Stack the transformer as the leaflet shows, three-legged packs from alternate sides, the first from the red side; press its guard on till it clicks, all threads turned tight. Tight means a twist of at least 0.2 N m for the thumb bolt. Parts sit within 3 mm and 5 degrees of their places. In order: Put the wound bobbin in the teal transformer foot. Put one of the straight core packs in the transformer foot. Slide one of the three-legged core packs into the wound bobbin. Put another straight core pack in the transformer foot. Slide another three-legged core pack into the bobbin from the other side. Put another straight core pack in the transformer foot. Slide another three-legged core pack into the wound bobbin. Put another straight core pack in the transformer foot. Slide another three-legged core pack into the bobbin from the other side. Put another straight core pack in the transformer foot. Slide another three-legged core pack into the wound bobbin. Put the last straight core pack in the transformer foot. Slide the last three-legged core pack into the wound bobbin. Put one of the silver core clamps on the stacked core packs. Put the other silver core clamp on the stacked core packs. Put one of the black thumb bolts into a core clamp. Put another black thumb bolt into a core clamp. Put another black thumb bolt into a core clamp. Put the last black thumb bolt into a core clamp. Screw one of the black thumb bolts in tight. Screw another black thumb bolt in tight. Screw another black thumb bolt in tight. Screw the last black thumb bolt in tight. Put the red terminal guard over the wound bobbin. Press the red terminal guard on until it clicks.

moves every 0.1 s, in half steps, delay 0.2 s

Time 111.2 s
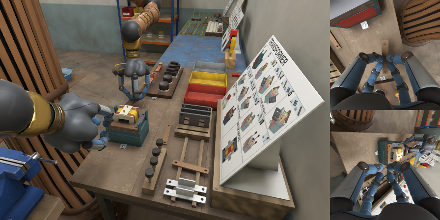C535 R455590354517571569581450531021t500480679i520500679m500520679r480500679e340546292 L467617442499598481401496485018t500519678i519498678m502482678r480503678e482535559

L500474481480528495500e502470520
L500474481479528493500e500470517
L501476479479528493500
L501478479479528493500
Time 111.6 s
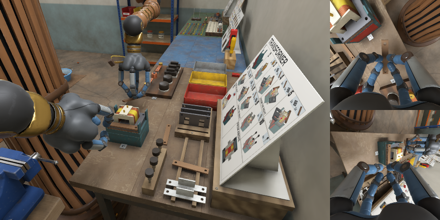C535 R455590354517571569581450531021t500480679i520500679m500520679r480500679e340546292 L468612438497595469400498505018t500519678i519498678m502482678r480503678e482531562

L502478477480528491500
L500478477480526491500
L500480475478526490500
L501482473479526488500
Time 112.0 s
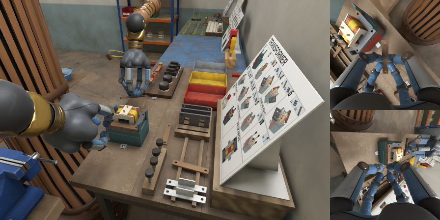C535 R455590354517571569581450531021t500480679i520500679m500520679r480500679e339546292 L468607431495589455405509528018t500519678i519498677m502482678r480503678e482525565

L501484473479526488500
L501484473477526488500
L501486473477524488500e510480497
L501486473477524488500
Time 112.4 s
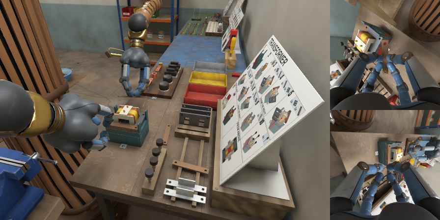C535 R455590354517571569581450531021t500480679i520500679m500520679r480500679e339546292 L469603425492583444412520543018t500519678i519498677m502482678r480503678e482523566

L501486473477524486500
L502486471477524486500
L500486470479524488500
L502488471479524488500
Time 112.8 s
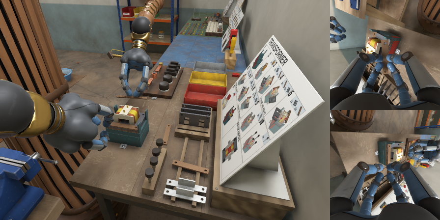C535 R455590354517571569581450531021t500480679i520500679m500520679r480500679e340546292 L469599417488572432426540555018t500519678i519498677m502482678r480503678e486517564

L503492473481522487500
L501506484486514491500
L498518493492506497500
L497514501
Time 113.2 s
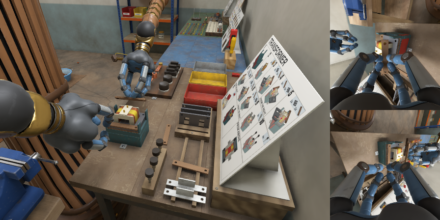C535 R455590354517571569581450531021t500480679i520500679m500520679r480500679e340546292 L470597411482564425439553559018t500520678i519498677m502482678r480503678e492510559

L497504503
hold
hold
hold
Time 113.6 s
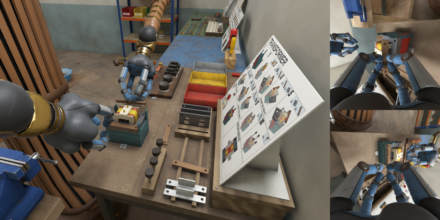C535 R455590354517571569581450531021t500480679i520500679m500520679r480500679e339546292 L470600410481561424442555559018t500520678i519498677m502482678r480503678e493510557

L494510498499506502500
L497522497501510503500
L505530498501508503500
L503532499
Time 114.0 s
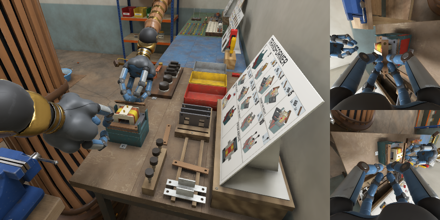C535 R455590354517571569581450531021t500480679i520500679m500520679r480500679e339546292 L469602410478561424443555561018t500520678i519498677m502482678r480503678e496507554

L497526501
L497518503
L497508503t500499499i498502499m497502499r503496499
Lt500504500i504502500m497495500r497496500
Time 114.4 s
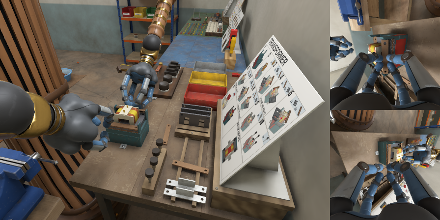C535 R455590354517571569581450531021t500480679i520500679m500520679r480500679e339546292 L470608409475561425444554563017t500520678i519498678m503482678r480504678e502501543

Lt500507501i508502501m497491501r493496501
L499498502t500508501i509502502m498491501r492497501
Lt500504500m499493501
Lt500501500m500497501
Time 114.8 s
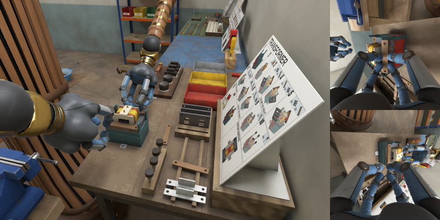C535 R455590354517571569581450531021t500480679i520500679m500520679r480500679e339546292 L470609409476561425444554563031t500526679i525499678m500475678r475500678e502502543

Li501500500r499500500
Lm500498501
Lm501497501r501500500
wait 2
R511500510498506506500r501500500 L503486522
R528502518496514511500 L510470546
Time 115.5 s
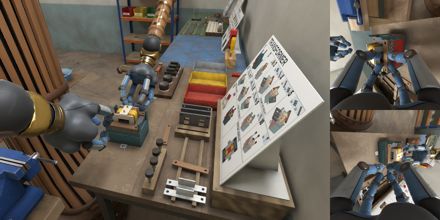C535 R455590354517571569581450531021t500480679i520500679m500520679r480500679e339546292 L470609409476561425444554563033t500527679i528500679m500474678r473500679e502502543

R540506526494522517500 L513454566505498498500m500499500
R548508532493526521500 L513444579508496496500m500501500
R553506537493528521500 L511442584510496495500
R553504535493528521500 L510444580513496494500
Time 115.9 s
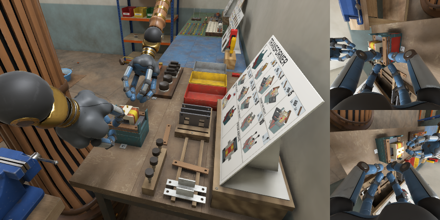C535 R462592358518575564589460522021t500480679i520500679m500520679r480500679e346545290 L473601420478564426444553563036t500527679i528500679m500471679r473500679e502488546

R554506534493528521500 L507458560510496495500
R555508532491530520500e585486494 L502474537507498498500
R555508532491530520500e585486498 L499488515
R555508532493530519500e585490504 L499496504
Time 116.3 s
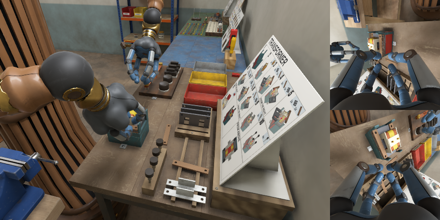C535 R476594366517582555598479501021t500480679i520500679m500520679r480500679e368542288 L476591436483570431443550565035t500527679i528500679m500472679r473500679e495464555

R554508534492530518500 L498500499500500500500
R553506535492530516500 L496498501
R553504535492530516500
R552506533492530516500
